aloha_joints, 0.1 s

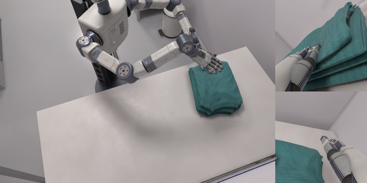R joints 97 10 -64 62 67 -80 34, 690 17 340, 0 14 -99, 95 30 5, 29, tips 56 104 74, 27 143 96, 4 154 102, -18 145 97, -40 123 85. L joints 59 53 -79 87 37 -15 39, 678 231 5, 39 -19 -90, -81 38 -44, 30, tips 55 -105 71, 27 -145 95, 4 -155 100, -18 -148 91, -41 -125 82. Torso joints 635. Base. Camera 810 -722 1333, -29 37 -89, 83 56 -4
[1.030, 0.917, -1.387, 1.519, 0.639, -0.263, 0.681, 0.31, 0.055, -0.105, 0.071, 0.027, -0.145, 0.095, 0.004, -0.155, 0.100, -0.018, -0.148, 0.091, -0.041, -0.125, 0.082, 1.688, 0.181, -1.124, 1.084, 1.176, -1.388, 0.593, 0.31, 0.056, 0.104, 0.074, 0.027, 0.143, 0.096, 0.004, 0.154, 0.102, -0.018, 0.145, 0.097, -0.040, 0.123, 0.085, 0.635, 0.000, 0.000, 0.000]

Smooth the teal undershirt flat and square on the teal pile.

[1.038, 0.895, -1.428, 1.479, 0.665, -0.263, 0.663, 0.31, 0.055, -0.102, 0.076, 0.027, -0.142, 0.098, 0.004, -0.152, 0.103, -0.018, -0.146, 0.096, -0.039, -0.122, 0.087, 1.689, 0.170, -1.124, 1.060, 1.178, -1.384, 0.580, 0.31, 0.056, 0.104, 0.074, 0.027, 0.143, 0.096, 0.004, 0.153, 0.103, -0.018, 0.144, 0.098, -0.040, 0.123, 0.085, 0.634, 0.000, 0.000, 0.000]
